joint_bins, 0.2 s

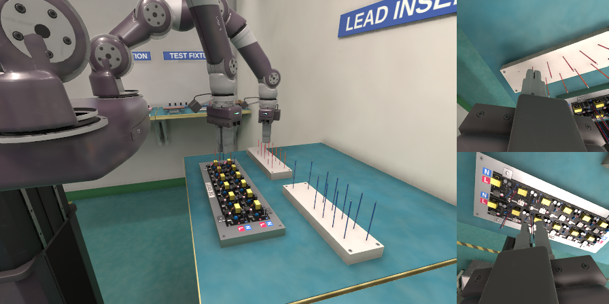R joints -42 30 27 96 0 27 10, 347 71 115, 0 0 -100, 54 -84 0, 12. L joints 5 52 17 72 -1 39 -36, 543 232 77, 0 0 -100, -52 -85 0, 0. Torso joints 882. Base. Camera 228 -516 326, 20 92 -35, 97 -22 -2

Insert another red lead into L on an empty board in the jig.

127 125 127 129 128 130 129 33 128 125 128 129 128 130 128 1 128 128 128 128
